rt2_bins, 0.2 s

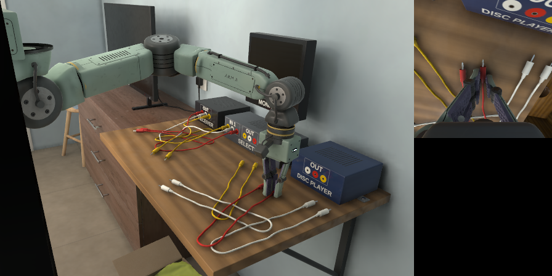R 709 -277 21, 0 0 -100, 17 -98 0, 11. Base. Camera 148 -783 458, 53 76 -38, 83 -56 2

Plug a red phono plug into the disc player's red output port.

0 128 128 136 128 128 126 255 128 128 128
